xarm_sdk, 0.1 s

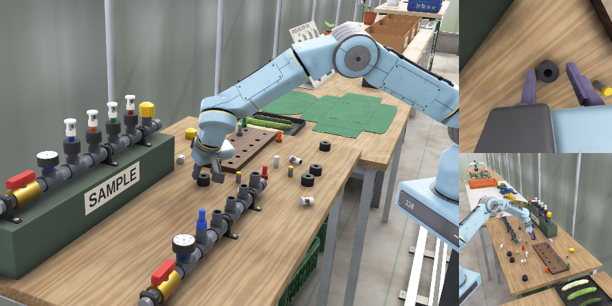R 703 -241 33, 11 -39 -91, -96 -26 0, 45. Base. Camera 1078 882 571, -35 -86 -37, -93 36 5
arm.set_servo_cartesian([703.1, -241.5, 33.5, -180.0, -24.0, -74.7])
arm.set_gripper_position(531)
base.move(0.0, 0.0, 0.0)

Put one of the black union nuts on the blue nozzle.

arm.set_servo_cartesian([702.5, -241.7, 22.2, -180.0, -24.0, -74.7])
base.move(-0.1, -0.1, 0.0)
